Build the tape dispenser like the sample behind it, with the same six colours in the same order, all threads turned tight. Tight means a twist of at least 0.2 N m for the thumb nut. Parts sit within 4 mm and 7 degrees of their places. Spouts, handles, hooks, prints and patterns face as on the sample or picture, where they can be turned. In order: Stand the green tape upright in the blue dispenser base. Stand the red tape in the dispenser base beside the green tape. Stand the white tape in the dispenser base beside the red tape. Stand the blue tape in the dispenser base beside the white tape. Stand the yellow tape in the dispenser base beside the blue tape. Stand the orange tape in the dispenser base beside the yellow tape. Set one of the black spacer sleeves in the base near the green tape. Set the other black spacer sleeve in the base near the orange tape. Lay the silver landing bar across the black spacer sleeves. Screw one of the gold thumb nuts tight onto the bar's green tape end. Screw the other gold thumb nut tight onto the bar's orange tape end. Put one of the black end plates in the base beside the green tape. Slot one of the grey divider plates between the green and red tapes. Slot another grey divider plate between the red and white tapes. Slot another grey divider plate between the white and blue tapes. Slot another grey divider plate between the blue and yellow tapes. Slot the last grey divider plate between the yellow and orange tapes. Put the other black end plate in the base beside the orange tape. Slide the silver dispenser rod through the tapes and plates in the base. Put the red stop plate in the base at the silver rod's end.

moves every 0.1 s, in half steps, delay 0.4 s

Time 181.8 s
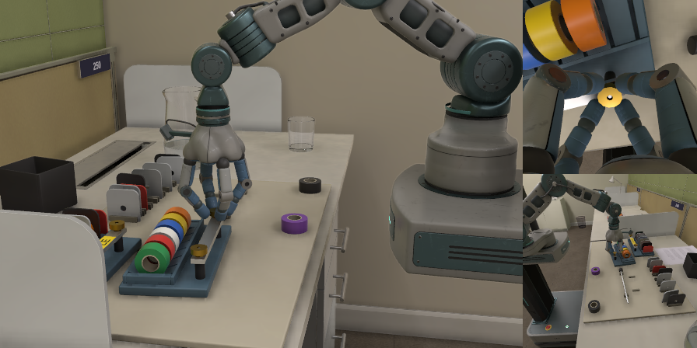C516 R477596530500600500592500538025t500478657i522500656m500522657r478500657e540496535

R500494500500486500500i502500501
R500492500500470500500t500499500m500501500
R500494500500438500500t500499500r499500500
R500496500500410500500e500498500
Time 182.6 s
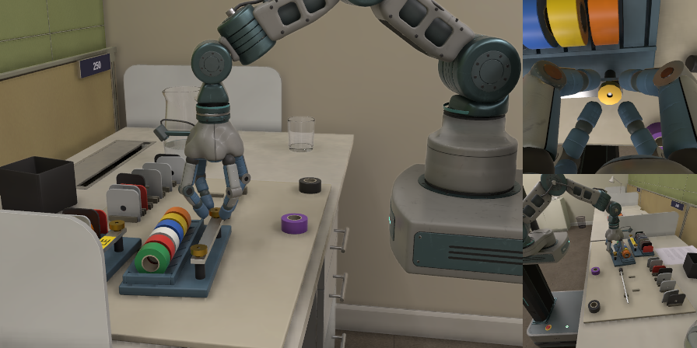C516 R477594530500600500575500567035t500473657i527500657m500527658r473500658e540495536

R500500500500394500500
R498500501500394500500
R500500500500394500500e498498501
R500500500500394500500
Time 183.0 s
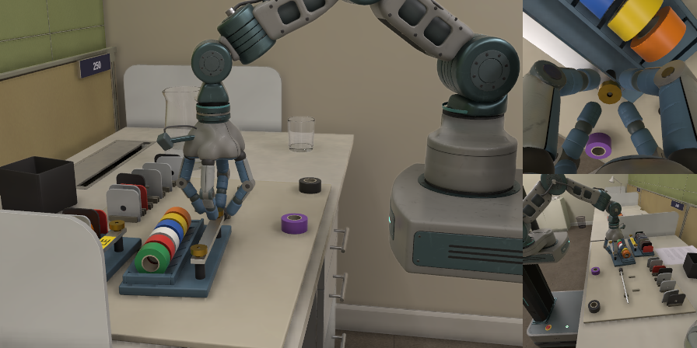C516 R477594530500600500507500600036t500473657i527500657m500527658r473500657e540495536

R500500500500394500500
R498500501500394500500e498498501
R500500500500394500500
R502500499500394500500
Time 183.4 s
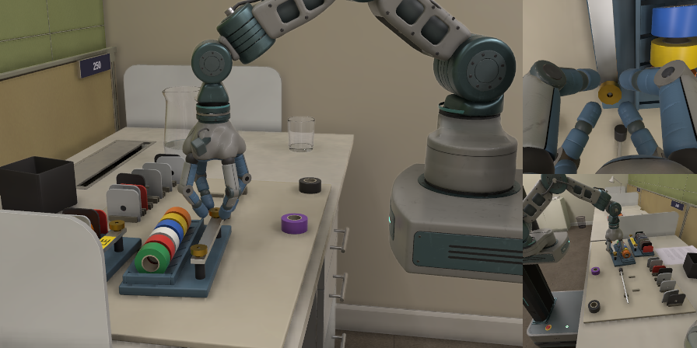C516 R477594530500600500435500576036t500473657i527500657m500527658r473500657e540494536

R500500500500394500500
R500500500500394500500e500500500
R502498499500394500500
R500500500500394500500
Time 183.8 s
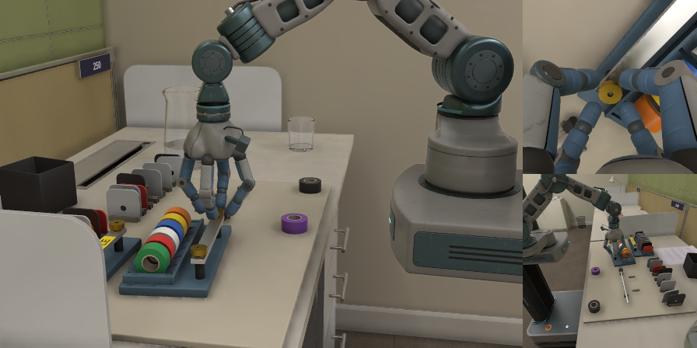C516 R477594530500600500400500509036t500473657i527500657m500527658r473500657e539493536

R498500501500394500500
R500500500500396500500e500498500
R502500499500396500500
R502500499501394502500
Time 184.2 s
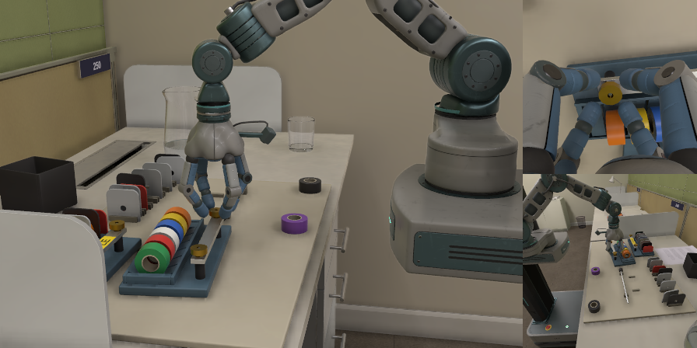C516 R477594530500600499423500437036t500473657i527500657m500527658r473500657e539492536

R497500499501394502500e499498498
R500500500502394499500
R500500500502394499500
R500500500500394500500e500498500
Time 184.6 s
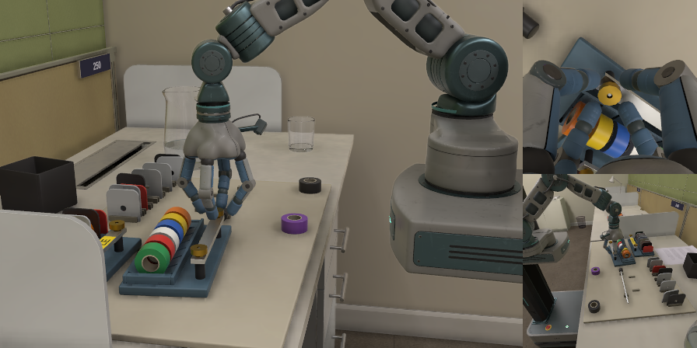C516 R477594530500600499499499400036t500473657i527500657m500527658r473500657e538491537

R500498500500394500500
R500500500500398500500
R497506499500422500500
R500510500500450500500
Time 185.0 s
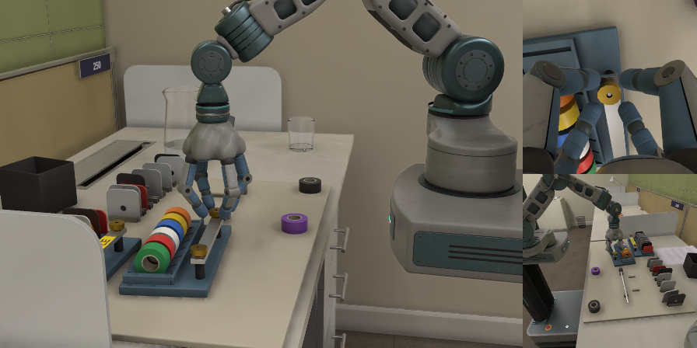C516 R477595530500600500562500421036t500473657i527500657m500527658r473500657e537491536

R503506501500476500500
R500502500500492500500
R500500500
hold
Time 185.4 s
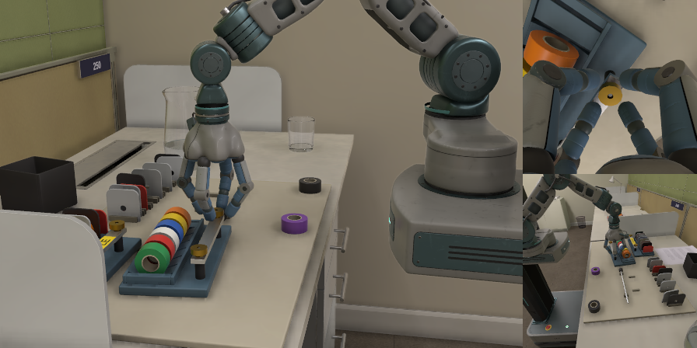C516 R477595530501600500597500474036t500473657i527500657m500527658r473500657e537490536

hold
R500498500
R500496500
hold
hold
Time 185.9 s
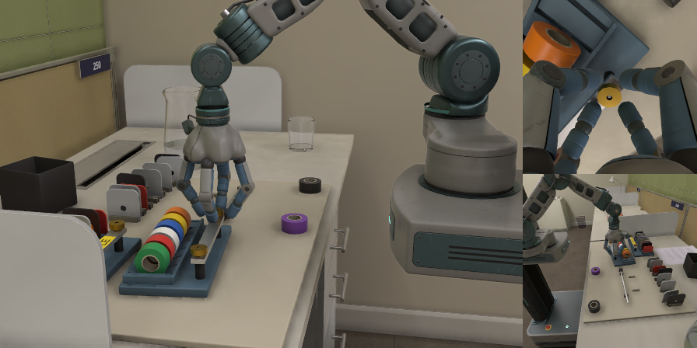C516 R477596530500600500598500481036t500473657i527500657m500527658r473500657e536490536

hold
Rt500505500i496500500m500495500r505500500
hold
Rt500505500i496500500m500495500r505500500
Rt500504500i495500500m500495500r505500500
Rt500501500i498500500m500499500r501500500
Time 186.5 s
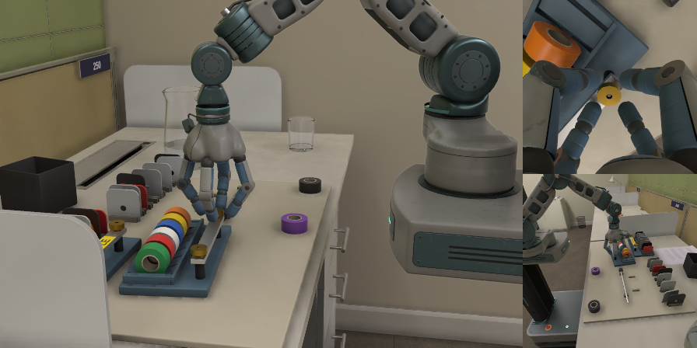C516 R477595530500600500598500481036t500473657i527500657m500527658r473500657e536490536

Rt500503498i496500498m500495497r505500497
Rt500506497i492500496m500491495r509500495
Rt500508496i491500495m500489494r511500494
R500498500500524500500e506506499
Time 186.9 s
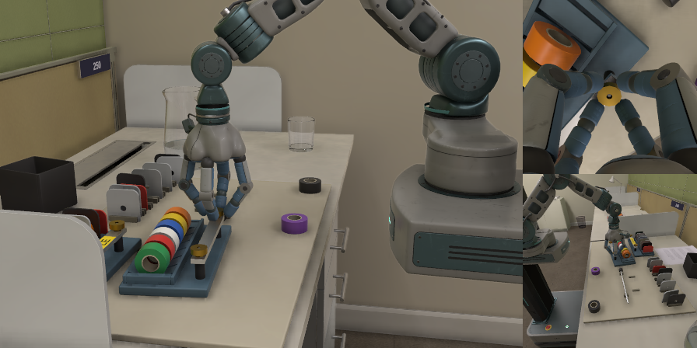C516 R477595530500600500598500481025t500478658i523500657m500522658r478500658e536490536

R500498500500568500500m500490496r510500496
R500498500501598502500
R500498500500610500500t500508497i491500496m500489495r511500495
R500498500500612500500t500509496i489500495m500487494r513500494e506506499
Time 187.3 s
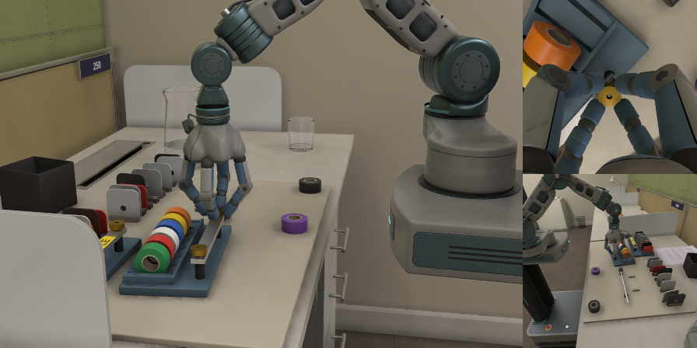C516 R477595530501600500598500479023t500479657i521500656m500520656r479500656e536490536

R500498500500612500500t500510495i487500494m500485493r515500493
R500498500500610500500
R500498500500610500500
R500498500500612500500i488500494e502506499
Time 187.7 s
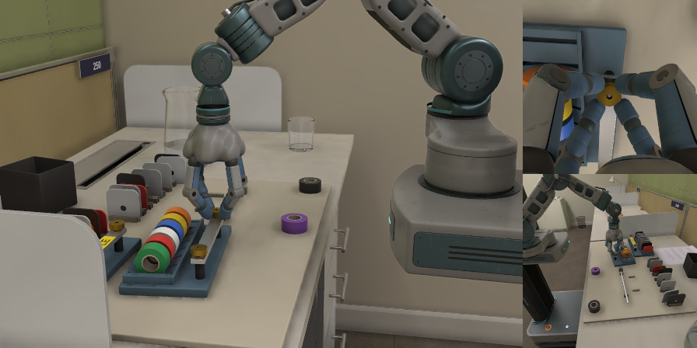C516 R477595530500600500561500421023t500479657i521500656m500520657r479500657e537491536

R500498500500612500500
R500498500500610500500
R500498500500610500500e502504499
R500498500500612500500
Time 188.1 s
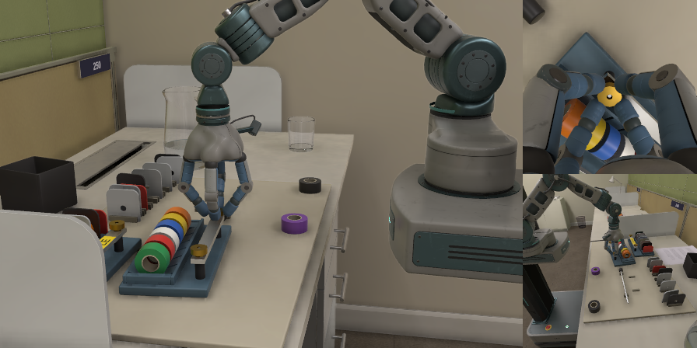C516 R477595530500600500485500401022t500479656i520500656m500520657r479500657e537491536

R501498502500612500500
R500498500500612500500e504506498
R500498500500612500500
R502498499500610500500
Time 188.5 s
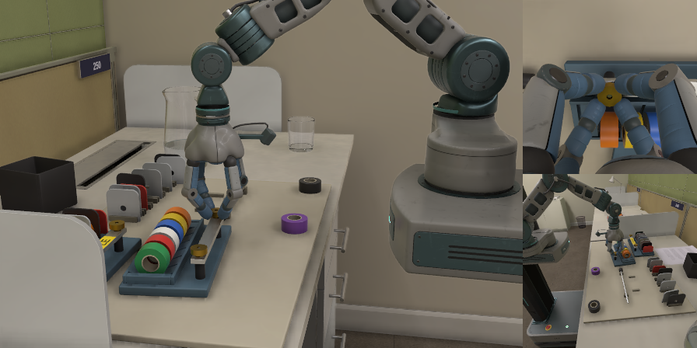C516 R477595530500600500418500443022t500479656i520500656m500520657r479500657e538493536

R500498500500610500500
R502498499500612500500e508506499
R502498499500612500500
R502498499500610500500
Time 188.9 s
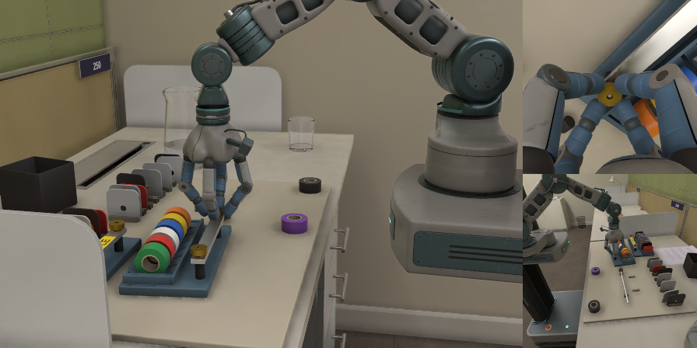C516 R477595530500600500402500521022t500479656i520500656m500520657r479500657e539494536

R500498500500610500500
R500496500500610500500e506506499
R500498500498612501500
R502498499501612502500
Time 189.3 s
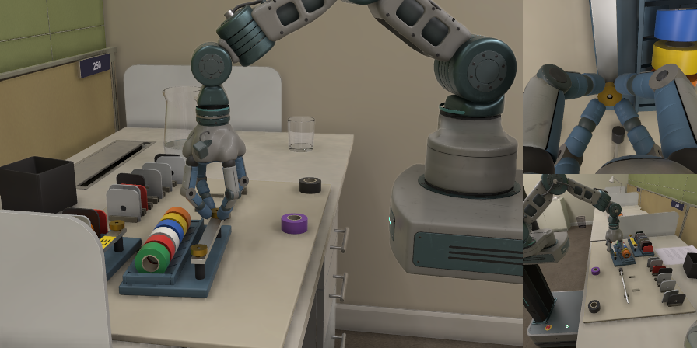C516 R477596530500600500448500586022t500479656i520500656m500520657r480500657e539495536

R500498500500612500500
R500496500500610500500e508506499
R500496500500610500500
R500496500501588502500
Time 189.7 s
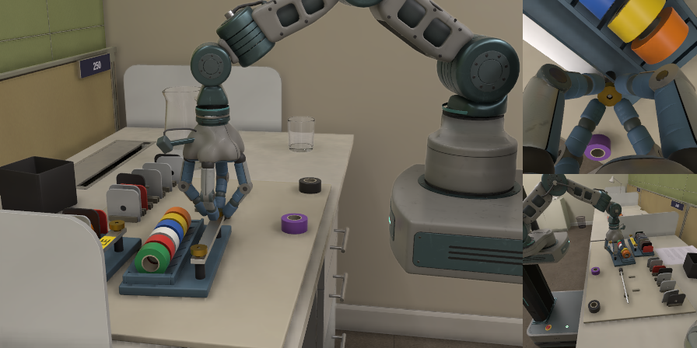C516 R477596530500600500526500596022t500479656i520500656m500520657r480500657e540496536

R500498500500544500500
hold
Rt500508497i490499496m500487494r512499494
Rt500506497i493499497m500490495r510499495
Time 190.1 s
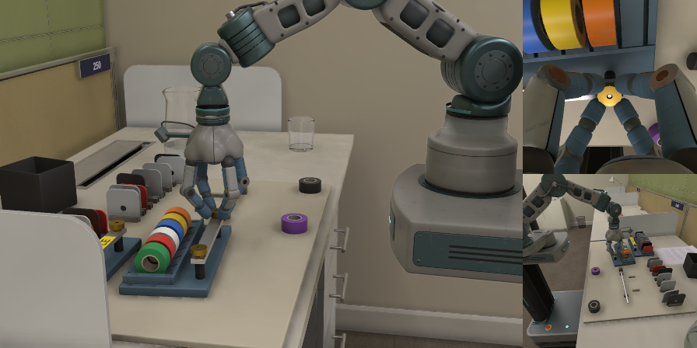C516 R477596530501600500587499549022t500479656i520500656m500520657r480500657e540497535

Ri493499497r510499495
Rt500506497i493499497r510499495
R500496500i493499497
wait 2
Rt500503499i496500499m500495498r505500498
Rt500501500i499500500m500501500r500500501
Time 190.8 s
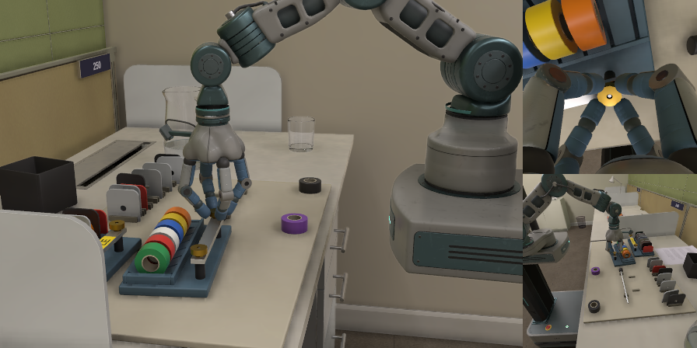C516 R477595530501600500592499539023t500479656i521500656m500520657r479500657e540497535

Rt500498500i502500500m500502500r498500500
Rt500496500i504500500m500503500r496500500
Rr497500499
Rt500498500i502500500
Rt500499500i502500500m500503500r498500500
Rt500499500m500503500
R500498500500494500500t500498500i502500500
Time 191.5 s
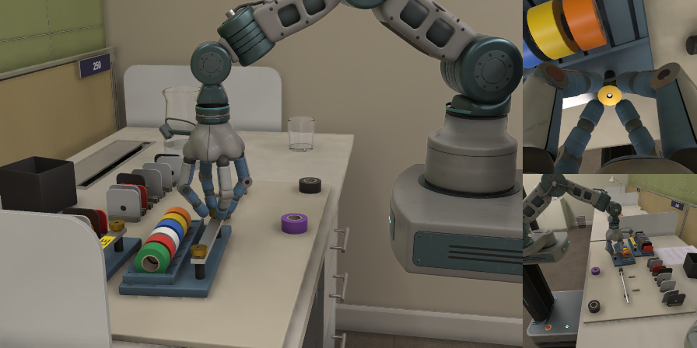C516 R477595530500600500592500539029t500476657i524500657m500523657r476500657e540496535

R500494500500480500500m500502500r499500500
R500492500500452500500
R500496500500418500500e500498500
R500498500500396500500
R500500500500388500500
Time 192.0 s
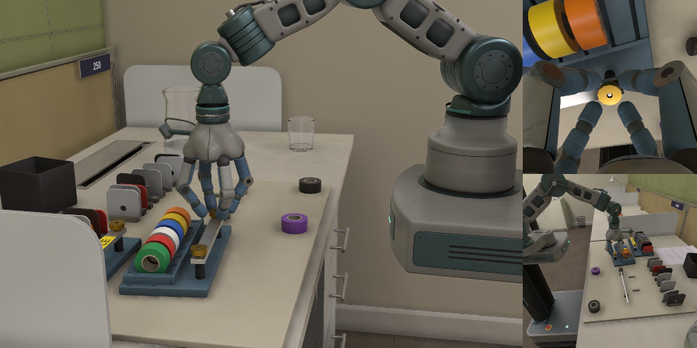C516 R477595530500600500590500543035t500473657i526500657m500526657r474500657e540496535

R500500500498386501500e499498503
R500500500500386500500
R500500500500386500500
R499500498500386500500
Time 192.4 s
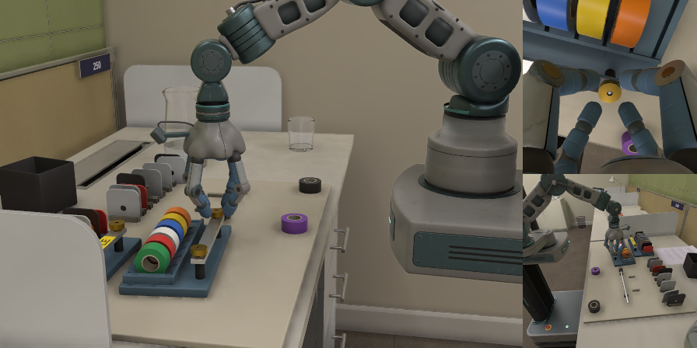C516 R477594530500600500549500587036t500473657i527500657m500527657r473500657e540495535

R498500501500386500500e500500500
R501498502500386500500
R500500500500386500500
R499500498500386500500
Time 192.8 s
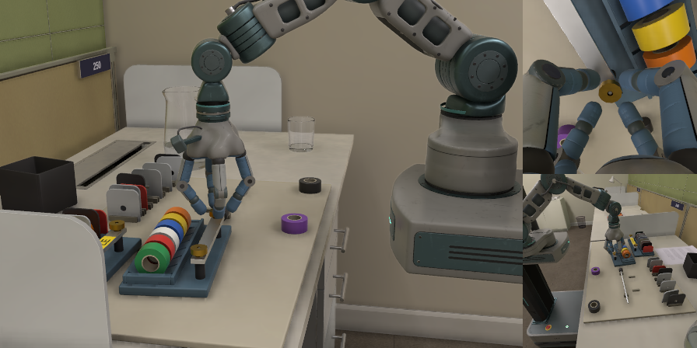C516 R477594530500600500469500595036t500473657i527500657m500527657r473500657e540494536

R500500500500388500500e498498501
R502500499500388500500
R500500500500386500500
R498500501500386500500e498500501
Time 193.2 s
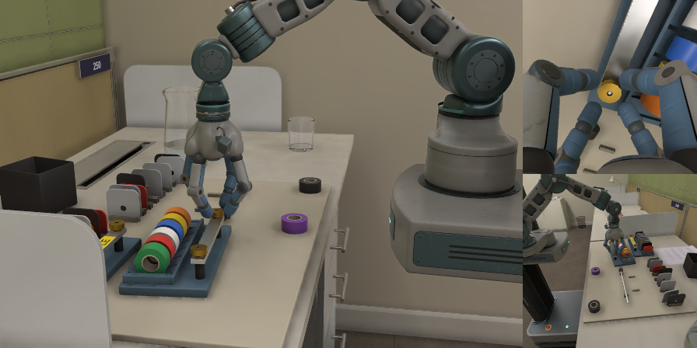C516 R477594530500600500409500540036t500473657i527500657m500527657r473500657e539493536

R500500500502386499500
R502500499502386499500
R499500498500386500500
R500500500500386500500e500496500
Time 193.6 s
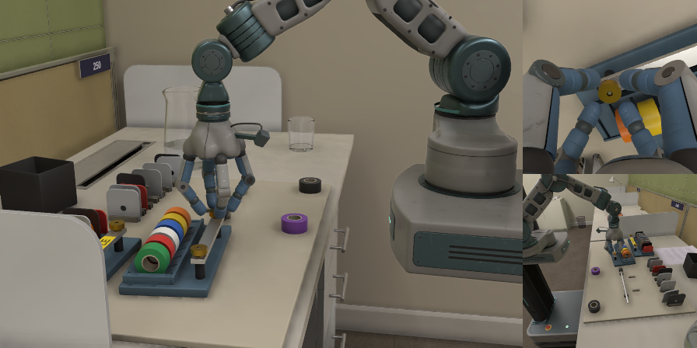C516 R477594530500600500408500460036t500473657i527500657m500527657r473500657e539492536

R500500500500386500500
R500500500500386500500
R500500500500386500500e500498500
R501498502500388500500
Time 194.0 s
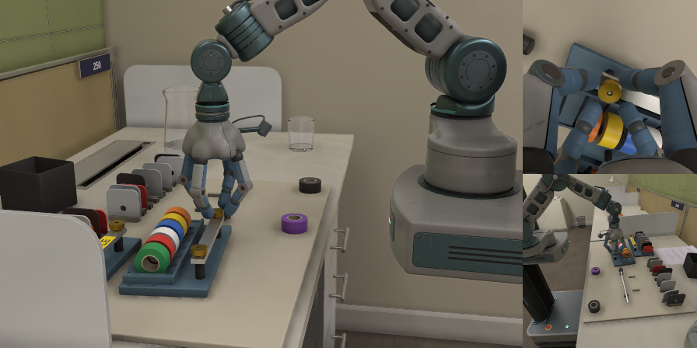C516 R477594530500600500468500405036t500473657i527500657m500527657r473500657e538491536

R500498500500386500500
R498500501500386500500e500498500
R500504500501402502500
R502506499501432502500
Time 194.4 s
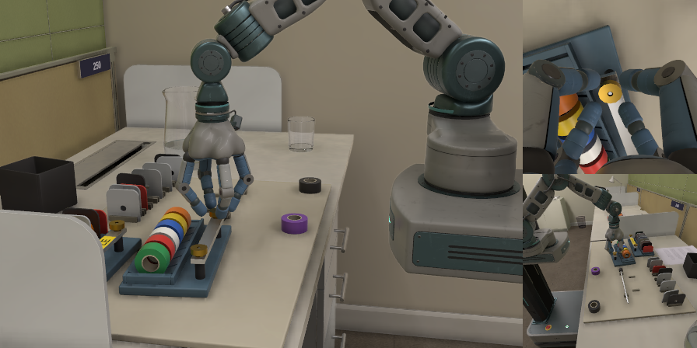C516 R477594530500600500557500418036t500473657i527500657m500527657r473500657e538491536

R499508498500462500500
hold
R501500502500498500500
hold
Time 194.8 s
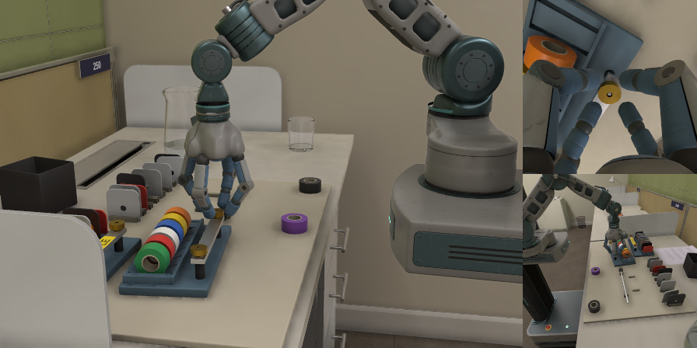C516 R477594530500600500595500469036t500473657i527500657m500527657r473500657e537490537

R500500500
hold
hold
R500502500
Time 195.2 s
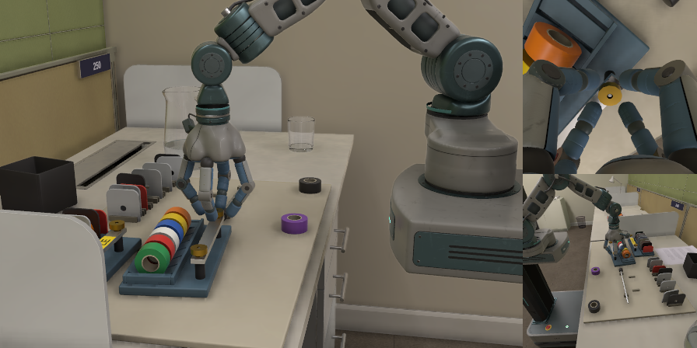C516 R477595530500600500598500480036t500473657i527500657m500527657r473500657e537491536

hold
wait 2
Rt500504501i496500501m500496501r504500501
hold
Rt500504500i496500500m500495500r504500500
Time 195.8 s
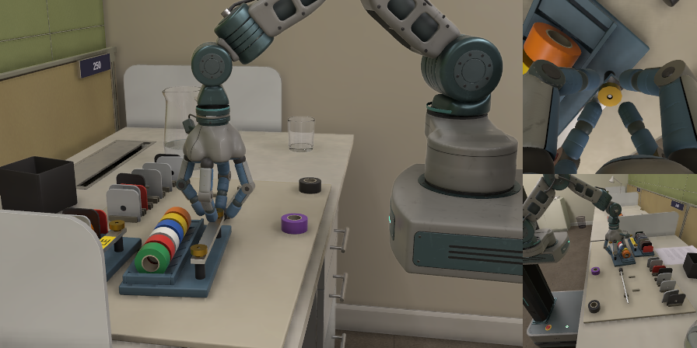C516 R477596530500600500598500480036t500473657i527500657m500527657r473500657e537491536

Rt500505500i495500500m500494500r505500500
Rt500504498i494500497m500493497r506500497
Rt500503500i497500500m500497500r503500500
Rt500504498i494500497m500493497r507500497
Rt500508496i488500494m500487494r513500494
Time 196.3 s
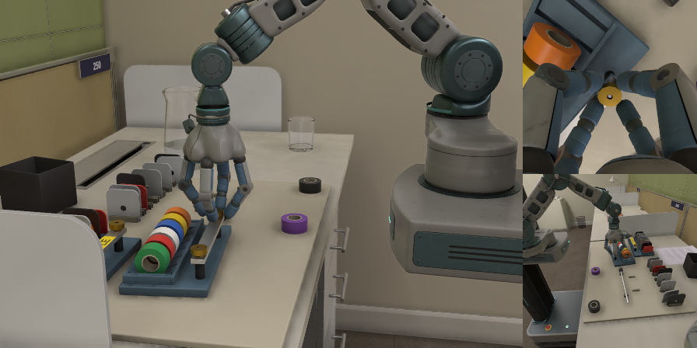C516 R477595530500600500598500480028t500477658i523500658m500523658r477500658e537491536

Rt500511494i482500491m500481490r518500490
hold
R500498500500522500500t500511495i483500491m500481490r518500491
R500498500500564500500i482500491
R500498500500594500500r519500491e506506499
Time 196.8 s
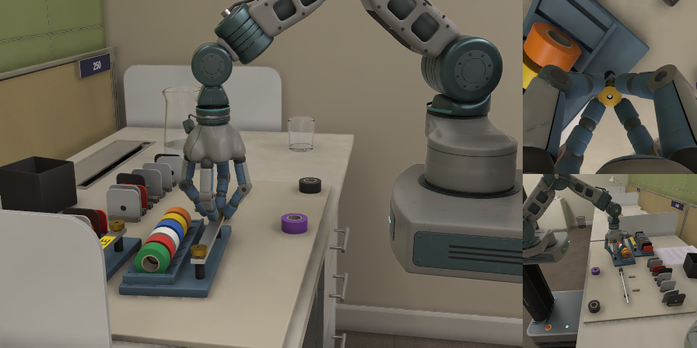C516 R477596530500600500598500480022t500480657i520500657m500520657r480500657e537491536

R500498500500604500500t500511494i481500490m500480489r519500490
R500498500500604500500
R500498500500604500500
R500498500500604500500e504502500
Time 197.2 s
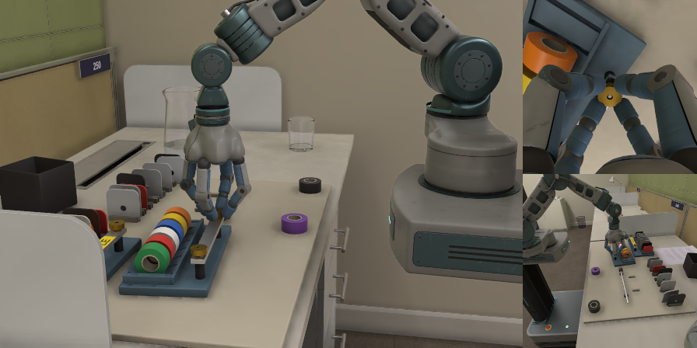C516 R477596530500600500592500460020t500481656i519500656m500520657r480500657e537491536

R500498500500606500500
R500498500500606500500
R500498500500604500500e504506498
R500498500500604500500
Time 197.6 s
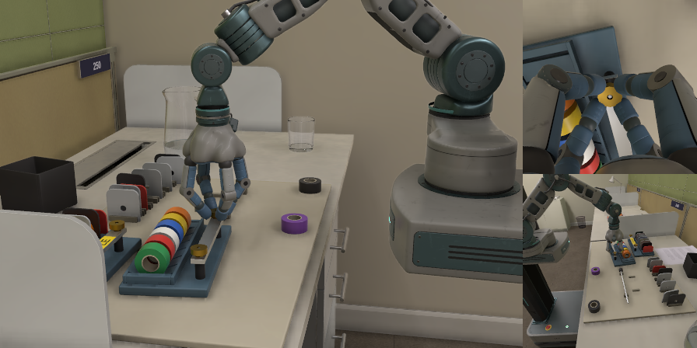C516 R477596530500600500539500408020t500481656i519500656m500519657r481500657e537491536

R500498500500604500500
R500498500500604500500
R500498500500606500500e504508498
R500498500500606500500
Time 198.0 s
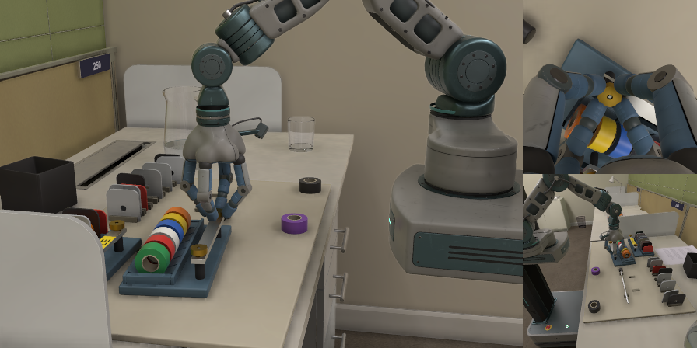C516 R477596530500600500464500407020t500481656i519500656m500519657r481500657e538492536

R500498500500604500500
R500498500500604500500
R500498500500604500500e502506499
R500498500500606500500
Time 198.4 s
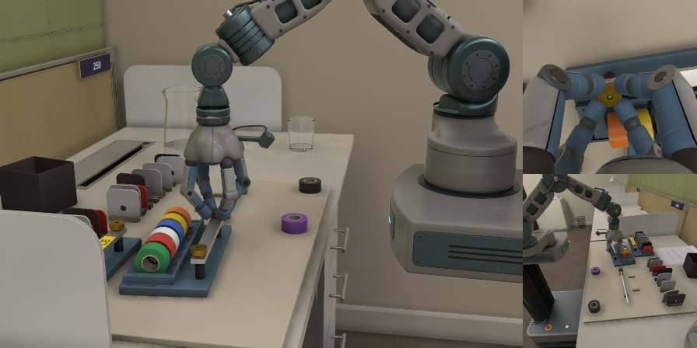C516 R477596530500600500409500458020t500480656i519500656m500519657r481500657e538493536

R500498500498606501500
R500498500498604501500e503504501
R500496500500604500500
R500498500500606500500
